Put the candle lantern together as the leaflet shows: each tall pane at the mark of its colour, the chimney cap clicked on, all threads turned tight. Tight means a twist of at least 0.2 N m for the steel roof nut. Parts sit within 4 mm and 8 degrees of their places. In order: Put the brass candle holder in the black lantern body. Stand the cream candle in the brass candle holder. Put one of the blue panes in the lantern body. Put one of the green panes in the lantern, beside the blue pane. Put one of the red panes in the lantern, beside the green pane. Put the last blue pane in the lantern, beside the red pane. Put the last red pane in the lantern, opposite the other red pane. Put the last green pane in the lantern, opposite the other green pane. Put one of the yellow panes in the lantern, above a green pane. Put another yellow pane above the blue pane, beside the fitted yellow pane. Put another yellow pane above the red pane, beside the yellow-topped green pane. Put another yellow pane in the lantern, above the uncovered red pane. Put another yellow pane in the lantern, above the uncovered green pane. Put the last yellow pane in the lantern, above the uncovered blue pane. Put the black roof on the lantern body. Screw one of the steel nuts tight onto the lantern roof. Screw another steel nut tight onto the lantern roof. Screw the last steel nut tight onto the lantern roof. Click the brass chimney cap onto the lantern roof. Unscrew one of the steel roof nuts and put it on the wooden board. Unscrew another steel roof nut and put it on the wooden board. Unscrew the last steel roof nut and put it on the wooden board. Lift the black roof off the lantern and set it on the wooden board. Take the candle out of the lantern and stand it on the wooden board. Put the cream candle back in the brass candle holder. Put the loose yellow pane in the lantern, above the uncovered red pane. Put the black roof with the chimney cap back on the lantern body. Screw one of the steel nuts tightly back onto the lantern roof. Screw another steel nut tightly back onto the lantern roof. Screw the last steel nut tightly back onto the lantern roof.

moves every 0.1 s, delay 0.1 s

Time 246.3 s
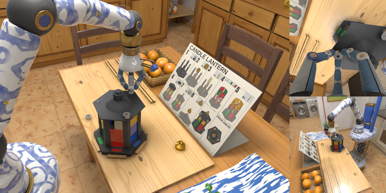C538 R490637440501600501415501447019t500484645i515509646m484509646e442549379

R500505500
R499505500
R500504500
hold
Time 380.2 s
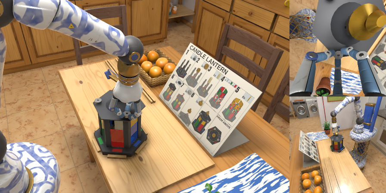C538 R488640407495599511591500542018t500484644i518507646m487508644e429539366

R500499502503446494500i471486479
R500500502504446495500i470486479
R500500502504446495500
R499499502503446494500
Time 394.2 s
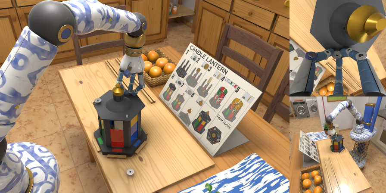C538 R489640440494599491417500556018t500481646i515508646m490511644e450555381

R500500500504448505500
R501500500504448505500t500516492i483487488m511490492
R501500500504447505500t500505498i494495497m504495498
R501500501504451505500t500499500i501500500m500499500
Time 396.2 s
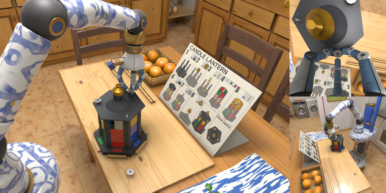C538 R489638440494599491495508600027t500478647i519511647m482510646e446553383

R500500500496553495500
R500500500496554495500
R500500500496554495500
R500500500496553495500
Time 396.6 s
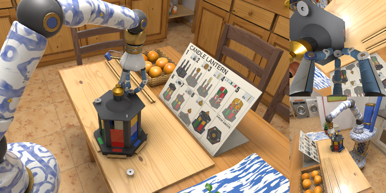C538 R489638440493599491570511570027t500478647i519511647m482510646e443553386

R500499500496553495500
R500499499496554495500
R500500499496554495500
R500500500496553495500
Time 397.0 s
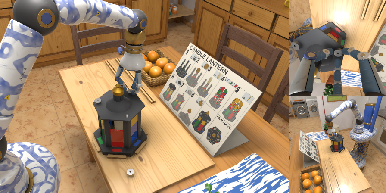C538 R489638440493599491600506495027t500478647i519511647m482510646e439554390

R501500500496553495500e495500504
R500500499496554494500
R500500499497554494500
R500500500497553495500
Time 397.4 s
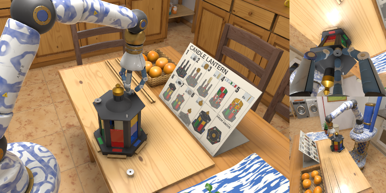C538 R489638440494599491565497424027t500478647i519511647m482510646e437554392

R500499500496553495500
R500500500496554495500
R500500500496554495500
R501499500497550495500
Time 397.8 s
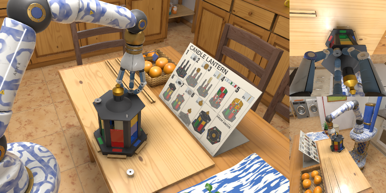C538 R489638440494599491487491401027t500478647i519511647m482510646e433555396

R500499500498530497500
R500500500499510499500
hold
R500500500
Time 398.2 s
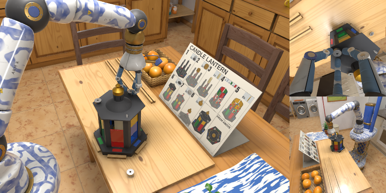C538 R489638440494599492451490413027t500478647i519511647m482510646e431556398

hold
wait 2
R499504500
R499507501t500503500i497498500m502499501
R500506501t500504499i495497498m503498499
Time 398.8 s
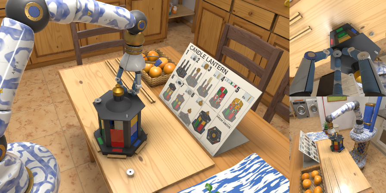C538 R489639440494599491452490413027t500478647i519511647m482510646e431556398

R500504500t500513495i484491492m515492493
Rt500502499i497499499m503499499
R500501500500496501500t500507497i491495496m510495496
R500500500501478502500t500512494i483491491m517491491
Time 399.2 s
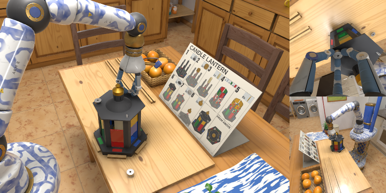C538 R489640440494599491453490413021t500482646i516509646m484509646e431556399

R500501500503458504500t500516493i480488488m521489488
R500501500504448505500t500514493
R500500500504447505500m520491489
R500500500504447505500t500513494i483488490m519492490
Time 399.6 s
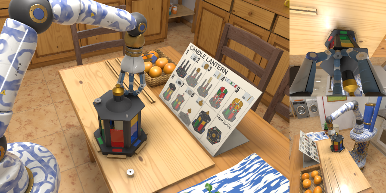C538 R489640440494599491514492401019t500483645i515509645m484507646e434555396

R500500500504447505500
R500500500504447505500
R500501500504448505500t500512494i484489491m519493490
R500501501503447505500i485489491m519494490
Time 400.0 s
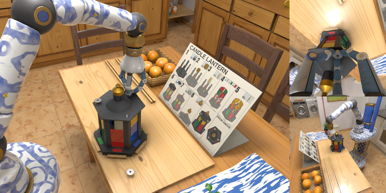C538 R489640440494599492582500443019t500483646i514509645m484507646e437554392

R499501501503447505500i486490492m519495491
R499501501504447506500t500512494
R499501501504447506500
R500501501504447505500
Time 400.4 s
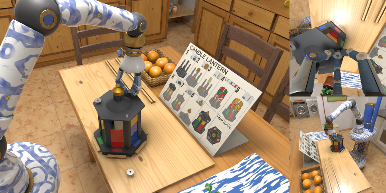C538 R489640440494599492598507520019t500482646i514509645m484507646e440554389

R499501501504447505500
R499501501503448506500
R499501501503448506500
R499501501504447505500
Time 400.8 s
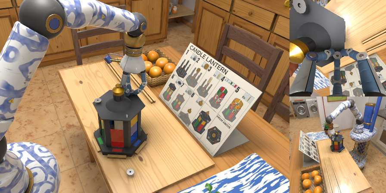C538 R489640440494599491552510585019t500482646i514508645m484507646e444554386

R499501501504447505500
R499501501503447505500t500514493i486490492m519496491
R498501501503447505500
R498501501504447506500
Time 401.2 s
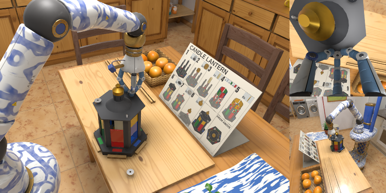C538 R490640440495599492473507596019t500481646i516507645m485507645e447554383

R498501501504447506500i483490491m517496492
R498501501503447505500
R498500501503447505500
R498500501504447505500
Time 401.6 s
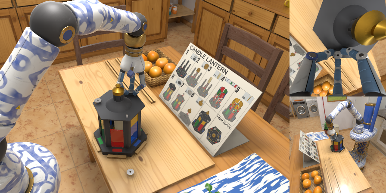C538 R490640440494599491412499547019t500482646i517507646m486508645e451555380

R498501500504448505500t500511495i486493493m511496495
R498501500504447505500t500503499i495497498m504498499
R498500501504451505500t500499500i500500499m499500500
R499500500502470503500t500498501i501500500m499500500
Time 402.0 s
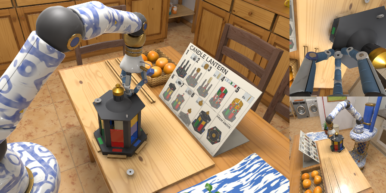C538 R489640440494599491405492468020t500482646i518508647m486509645e455557377

R499500500501490501500t500498500i501500500m498501500
R500498500t500498500i501500500
R500495500500504500500
R500493500499523499500i500500499
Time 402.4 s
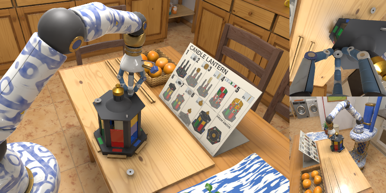C538 R489640440494599492412491453025t500479646i520509647m484509645e457557376

R500494499498543499500
R500496499497552498500t500499500i501502500m498501500
R501499500496554496500t500501500i499501500
R500500500494554495500t500500501i499501500m498501501
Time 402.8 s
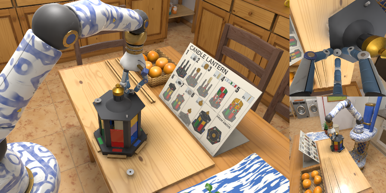C538 R489637440492599494401493515026t500478646i520509646m483510645e454555377

R500500500493553495500i499501500
R500500500493553495500m499501501
R500500500495553495500
R500500500496554495500t500500499
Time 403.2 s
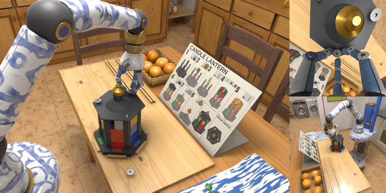C538 R489638440493599491444504583027t500478647i519511646m481511646e449554381

R500500500496554495500
R500500500495553495500
R500499500496553495500
R500499499496554495500
